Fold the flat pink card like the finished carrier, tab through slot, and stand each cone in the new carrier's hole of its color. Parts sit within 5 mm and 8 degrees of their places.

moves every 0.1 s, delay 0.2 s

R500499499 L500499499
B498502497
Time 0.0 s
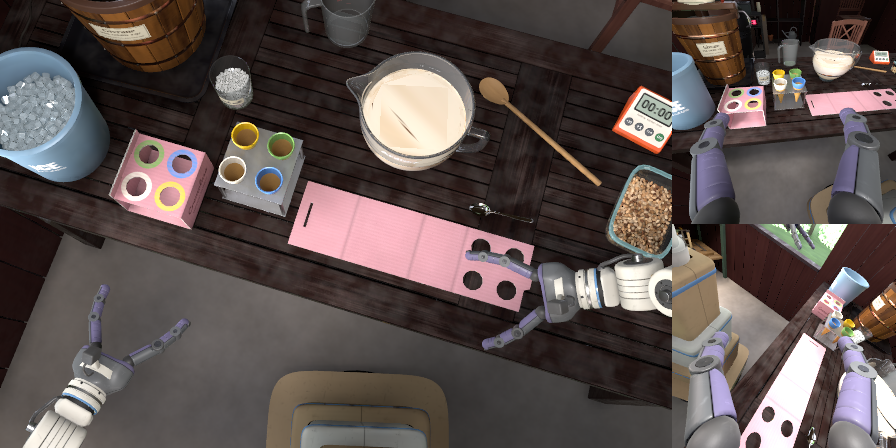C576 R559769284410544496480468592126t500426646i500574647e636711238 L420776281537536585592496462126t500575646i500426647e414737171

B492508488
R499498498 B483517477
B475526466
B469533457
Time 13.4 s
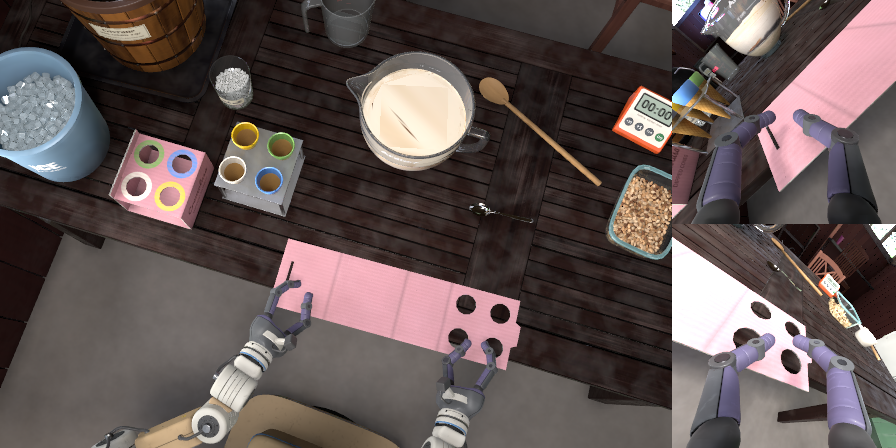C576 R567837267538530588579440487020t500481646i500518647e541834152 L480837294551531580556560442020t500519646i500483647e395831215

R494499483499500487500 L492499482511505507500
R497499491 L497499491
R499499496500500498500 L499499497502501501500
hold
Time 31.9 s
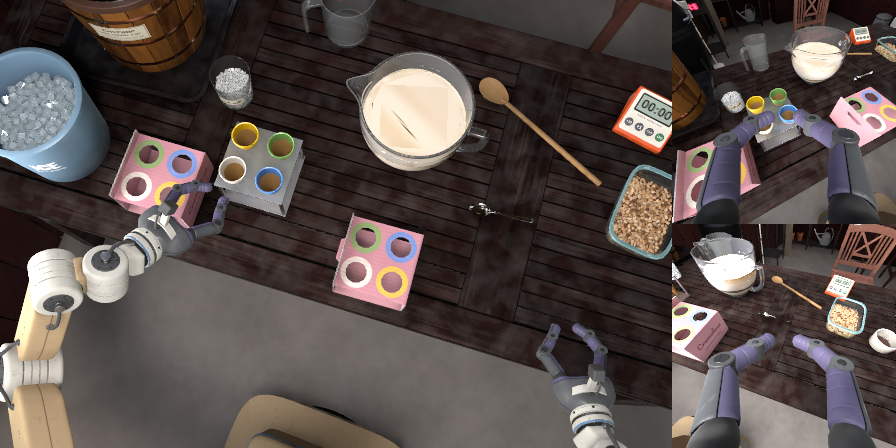C576 R596783273500550587600500500020t500481646i500518647e597780169 L447775330556550566576500435020t500519646i500482646e376773255

R500477498e499478501 L499477499e501478500
R499477499e499478501 L499476499e502478500
R499477499e499477501 L499476498e502478500
R499475499e500476501 L500475499e502477501
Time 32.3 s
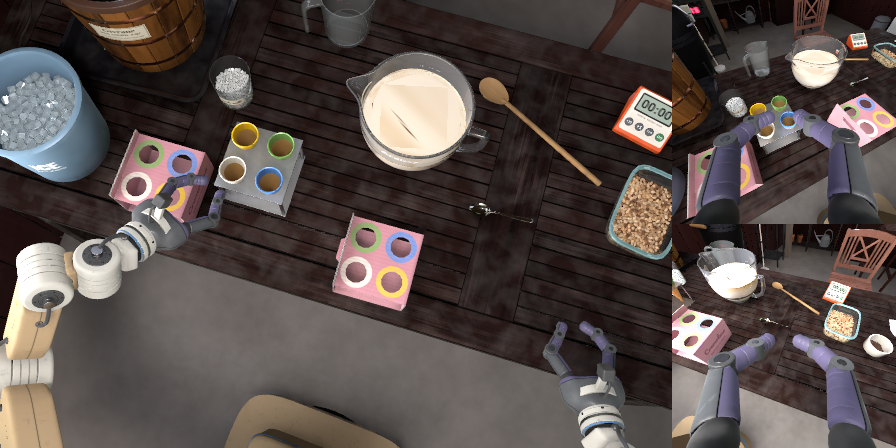C576 R596775272500550587600500500020t500481646i500518647e597771169 L447767330556550566576500435020t500519646i500482646e376763255

R500476499e500477501 L500476499e501477500
R500476499e499477502 L500476499e501478501
R499478499e499479501 L499478498e501479500
R499476499e500478502 L499477498e502479501
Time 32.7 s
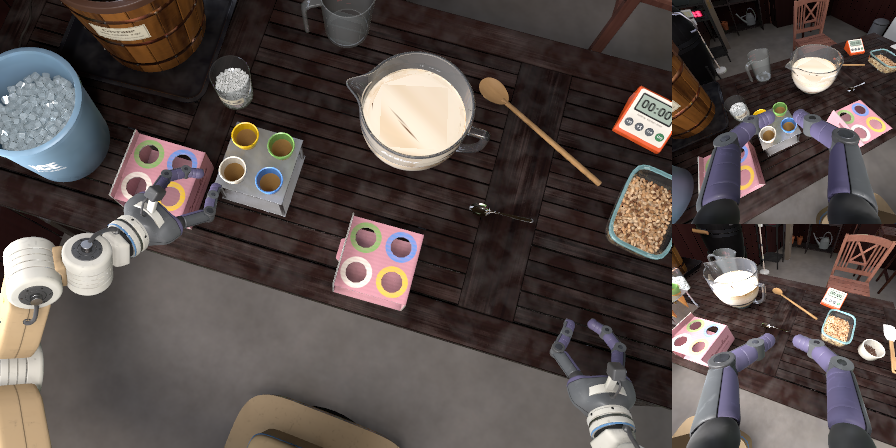C576 R596764273501550587600500500020t500481646i500518647e597761169 L447757330556550566576500435020t500519646i500482646e376754255

R500478498e499479501 L500478499e502479501
R500477498e499479501 L500477499e502479501
R500477499e499478502 L500477499e502478501
R499478499e499478502 L499478498e501479500
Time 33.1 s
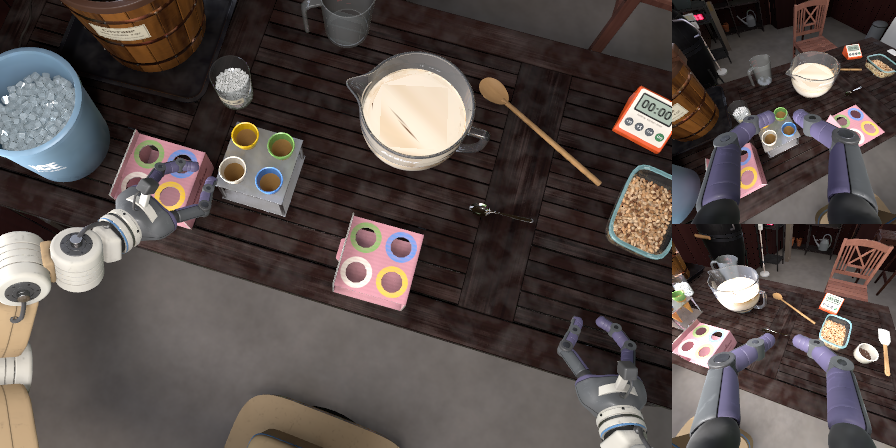C576 R596756273501550587600500500020t500481646i500518647e597752169 L446749330556550566576500435020t500519646i500482646e376745255

R499477499e500478502 L499477499e501478501
R499477498e500479501 L499477499e502479501
R500479498e499480501 L500479498e502480500
R500479499e499480501 L500479498e502480500
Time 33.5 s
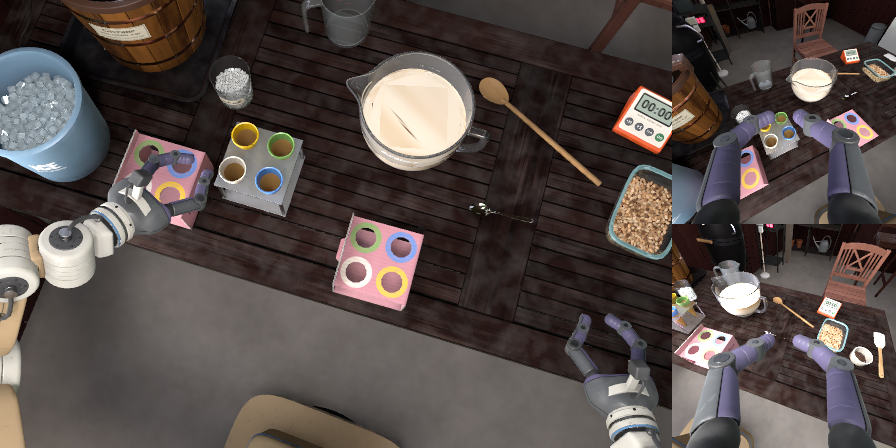C576 R596747273500550587600500500020t500481646i500518647e597743169 L446739330556550566576500435020t500519646i500482646e376736255

R500477499e500478502 L500477499e501478501
R499478499e500479502 L499478499e502479501
R499479499e499480501 L499479498e502480500
R499482498e498481500 L500482498e501482499
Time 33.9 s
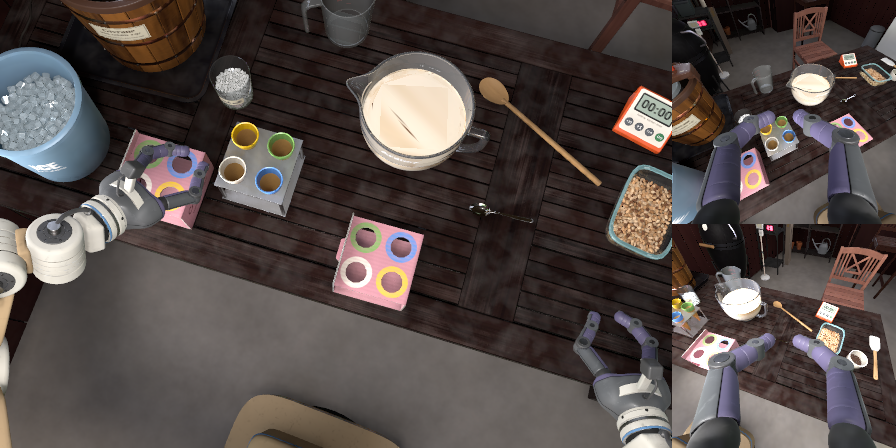C576 R596738273500550587600500500020t500481646i500518647e597734168 L447730330556550566576500435020t500519646i500482646e376727254

R500486498e497484499 L500486499e501485498
R500490498e498489500 L499490499e501489499
R500493499 L500493498
L500497498
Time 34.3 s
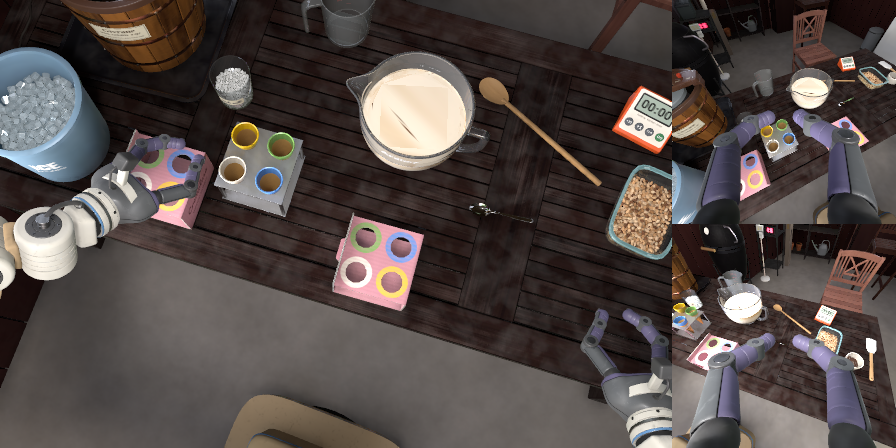C576 R596731272500550587600500500020t500481646i500518647e596727168 L447724330556550566576500435020t500519646i500482646e376720254

hold
hold
R499498498
hold
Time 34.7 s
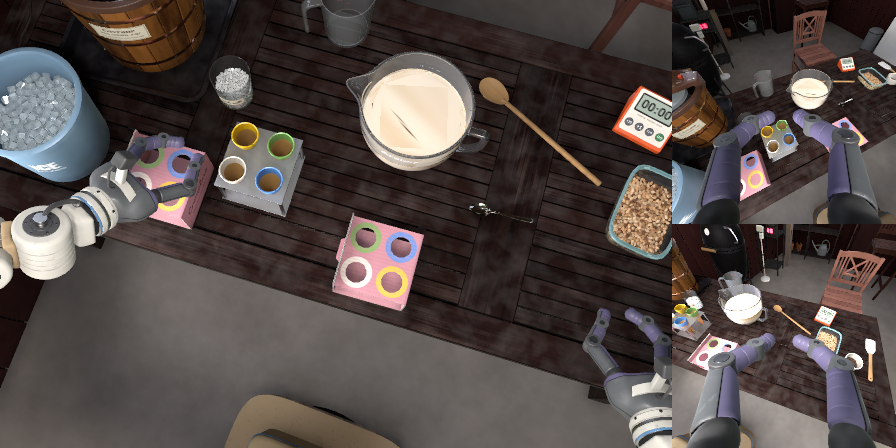C576 R596730273500550587600500500020t500481646i500518647e596726168 L447723330556550566576500435020t500519646i500482646e376719253

B502501499
B508505495
B515509490
B523514486
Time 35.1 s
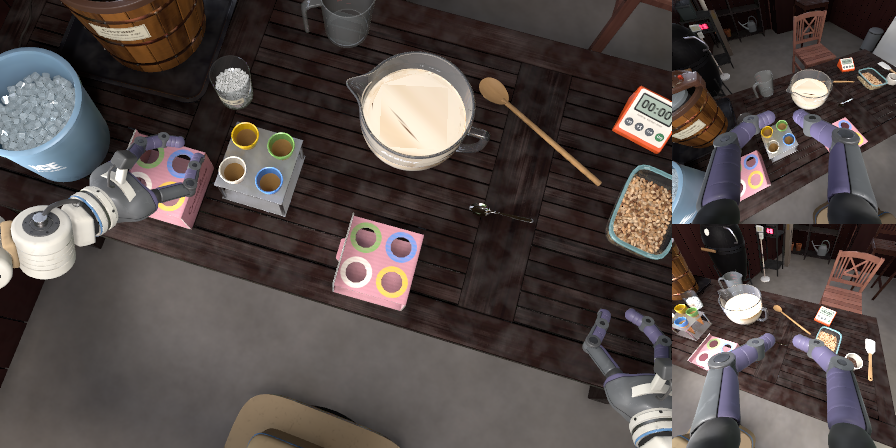C576 R596730272501550587600500499020t500481646i500518647e596726168 L447722330556550566576500435020t500519646i500482646e376719254

B529517483
B536521479
B540523476
B542524474
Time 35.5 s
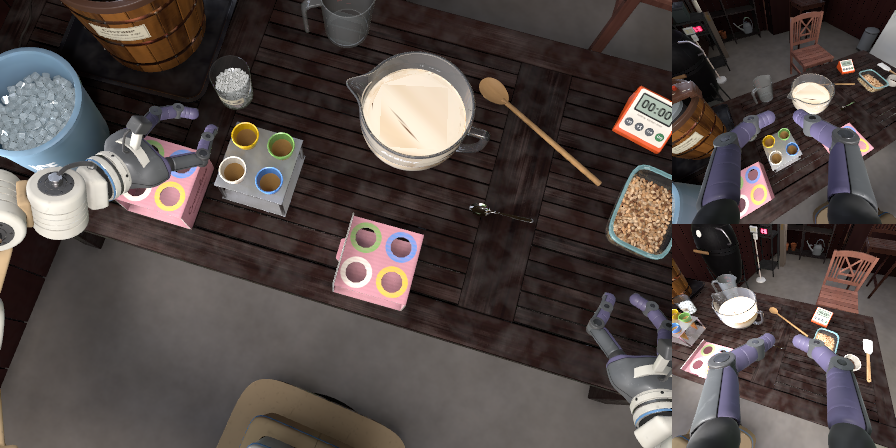C576 R598730278504550587600500496020t500481646i500518647e594726174 L451722341558550564574500433020t500519646i500482646e378719267

B542524474
B542524475
B540523476
B535521479
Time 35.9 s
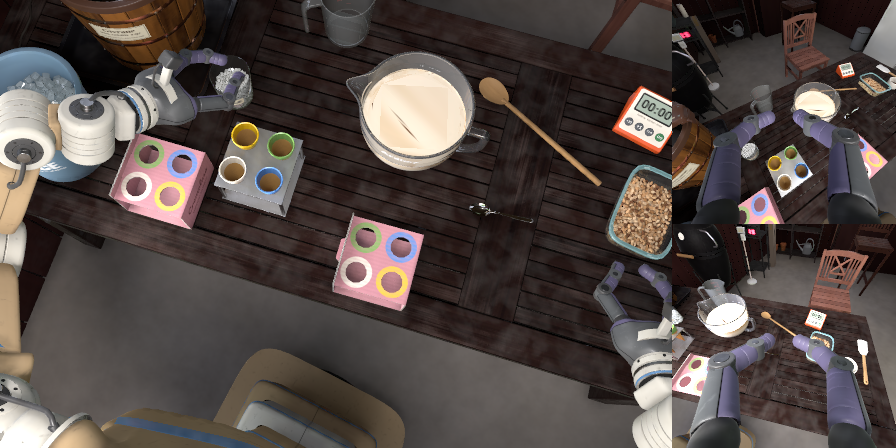C576 R602730288510550586599500489020t500481646i500518647e591726184 L460723362563550560569500427020t500519646i500482646e382719293

B531518481
B524514485
B517510490
B508505495
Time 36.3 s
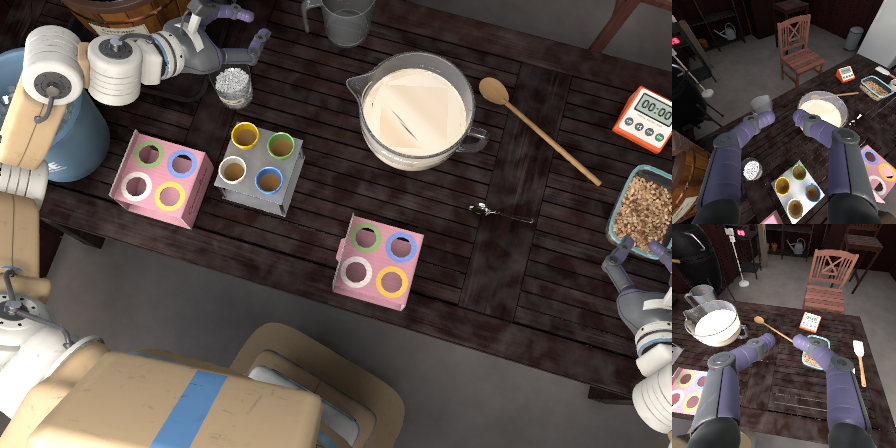C576 R607730298516550585598500482020t500481646i500518647e589726193 L470723381567550555564500423020t500519646i500482646e387719316

hold
hold
hold
hold
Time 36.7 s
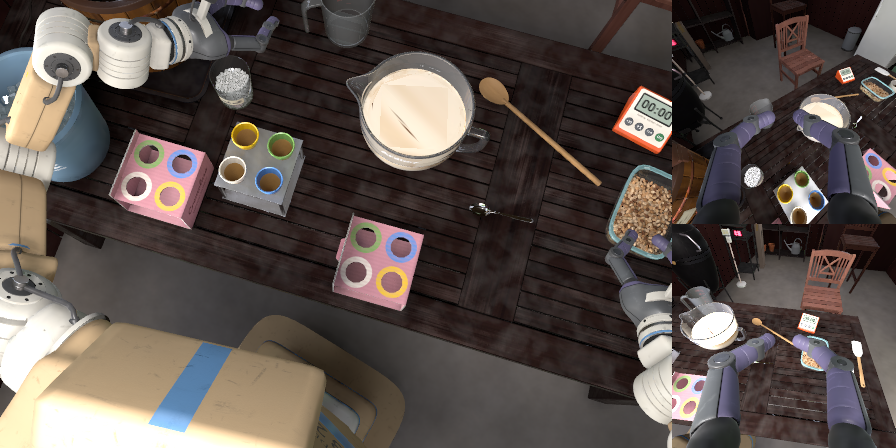C576 R608730299517550585598500481020t500481646i500518647e588726196 L472722384568550554563500422020t500519646i500482646e388719322

hold
hold
hold
hold
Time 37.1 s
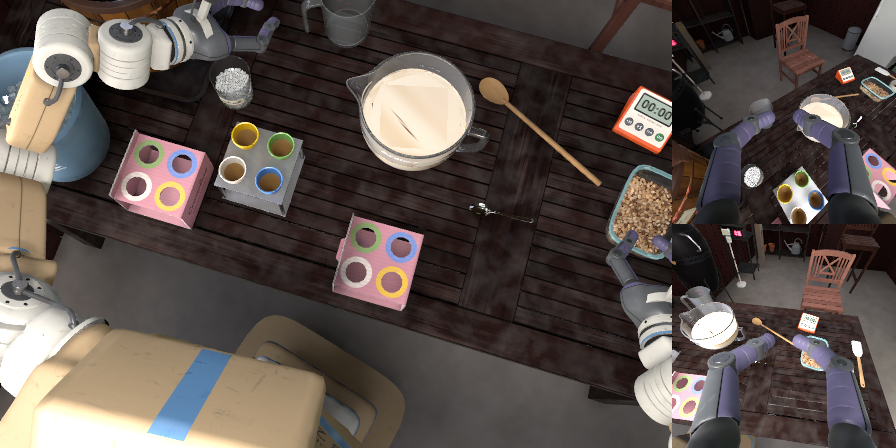C576 R608730299517550585598500481020t500481646i500518647e588726196 L472722384567550554563500422020t500519646i500482646e389719322

hold
hold
L498511497500502501500t500509500i500491500
L496525494499504501500t500520500i500479500
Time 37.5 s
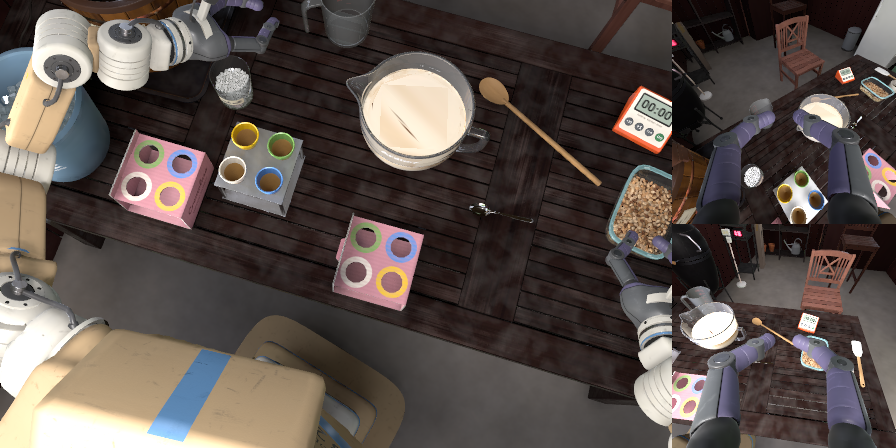C576 R608730299517550585598500481020t500481646i500518647e588726196 L472722384567550554563500422020t500519646i500482646e389719322

L493541489498505502500t500520500
L491551485498506503500
L490557480498508503500t500505500
L489560475498508503500
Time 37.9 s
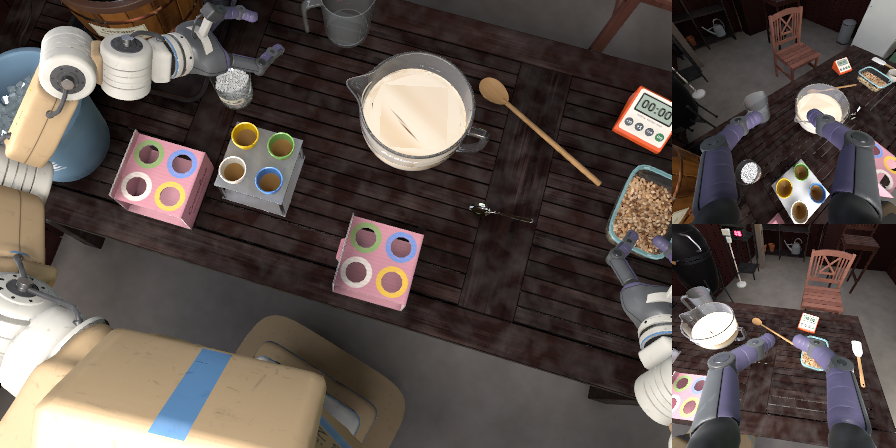C576 R608730299517550585598500481020t500481646i500518647e588726196 L471735381569553550558500419057t500538646i500464647e386723318

L488560470498508504500
L487557468498508504500
L487556466498508503500
L487555465498507503500
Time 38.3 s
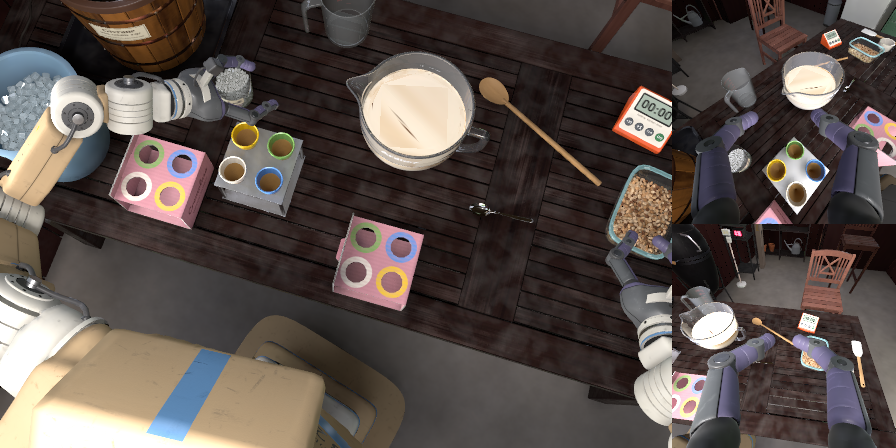C576 R608730299517550585598500481020t500481646i500518647e588726196 L467757372571557541550500413062t500540646i500461646e380731306

L487557465498507504500
L487557468498507504500
L489552473499507504500
L491543478499506503500
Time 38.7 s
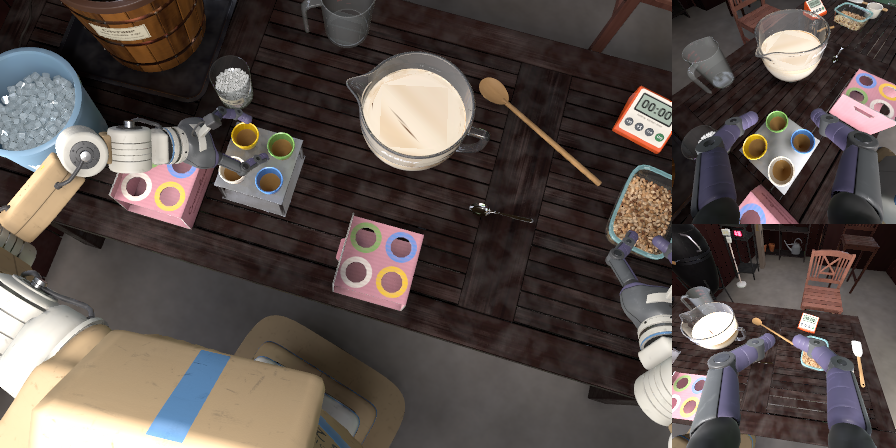C576 R608730299517550585598500481020t500481646i500518647e588726196 L461784356572562530539500408062t500540646i500461646e375737294

L493533483499505502500
L495522488499503502500
L497510494
hold
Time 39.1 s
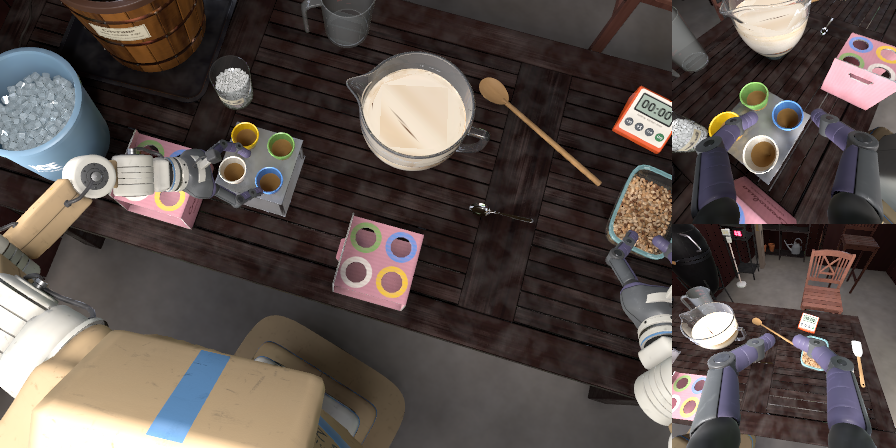C576 R608730299517550585598500481020t500481646i500518647e588726196 L458802348572565523531500405062t500540646i500461646e376739289

hold
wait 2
L505508501
L510518502
L513523503
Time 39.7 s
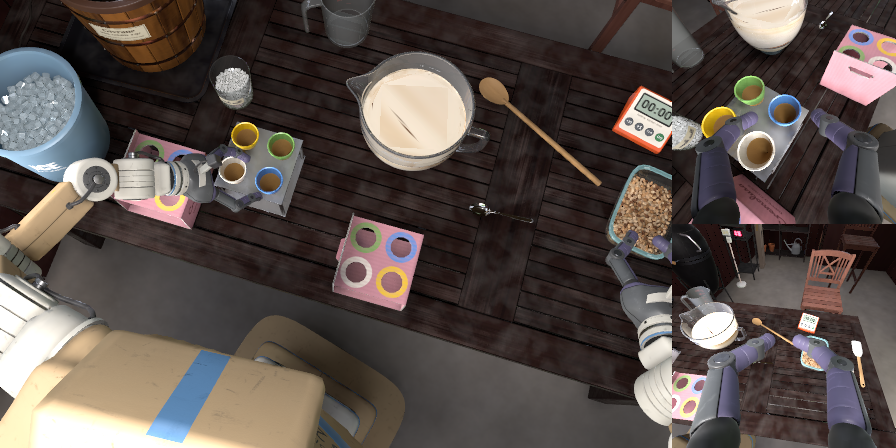C576 R608730299517550585598500481020t500481646i500518647e588726196 L458803347572566523531500405062t500540646i500461646e376740289

L513522503
L511519502
L508514500
L503507500
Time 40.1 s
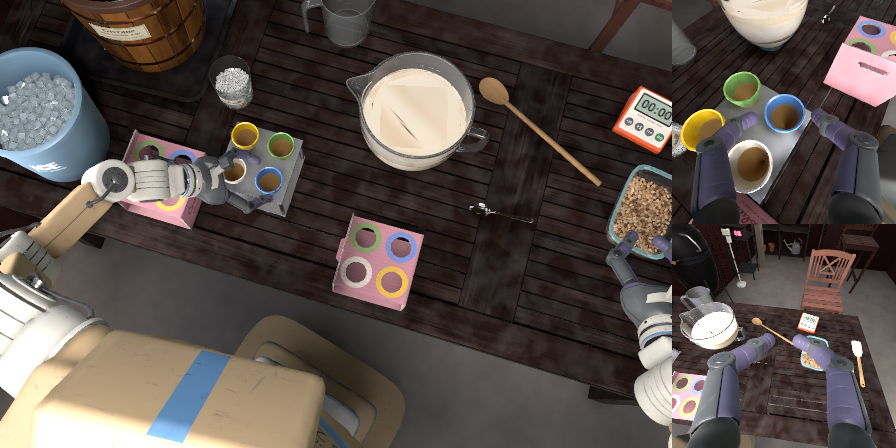C576 R608730299517550585598500481020t500481646i500518647e588726196 L463812349572566523531500405062t500540646i500461646e384743291

hold
L499499499
hold
Lt500495500i500505500
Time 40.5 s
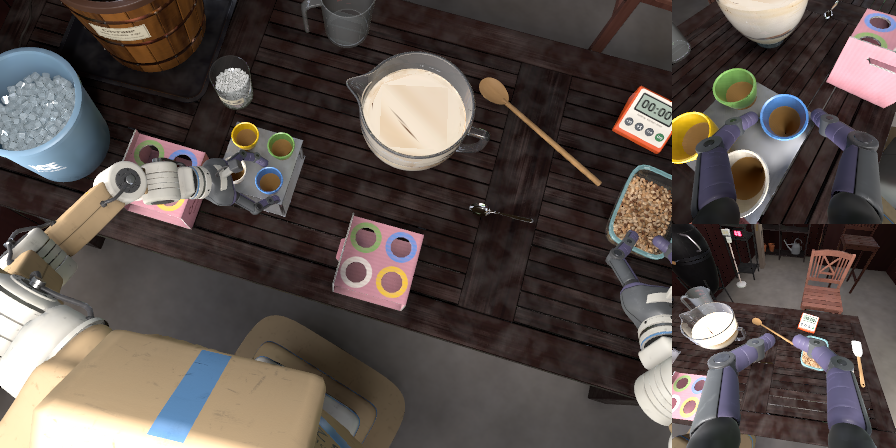C576 R608730299517550585598500481020t500481646i500518647e588726196 L465816349572566523531500405062t500540646i500461646e388744292

hold
Lt500495500i500505500
Lt500495500i500505500
Lt500495500i500505500
Lt500495500i500505500
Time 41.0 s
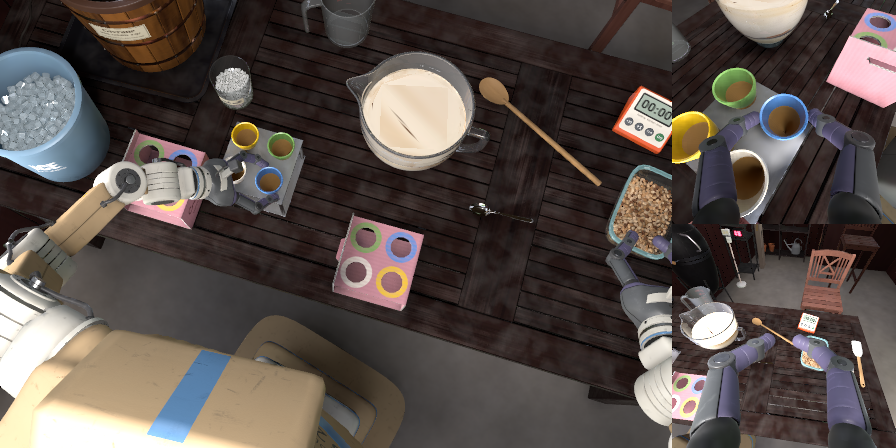C576 R608730299517550585598500481020t500481646i500518647e588726196 L465816349572566523531500405053t500535646i500466646e388744292

Lt500499500i500501500
Lt500496499i500505499
L499497499t500494498i500509498
L499487499
L499474500t500494499
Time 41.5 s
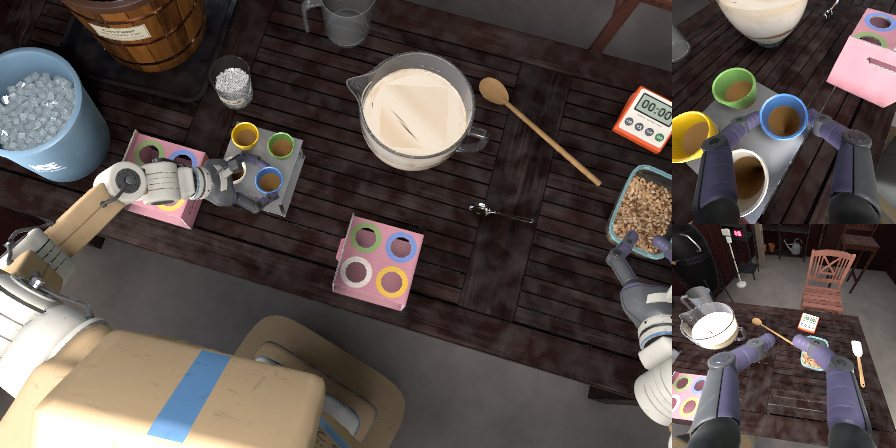C576 R608730299517550585598500481020t500481646i500518647e588726196 L465816349572566523531500405047t500532646i500468646e388744292

L499460500
L500450499
L504440498500501499500i500509499e482487509
L512437496500502499500
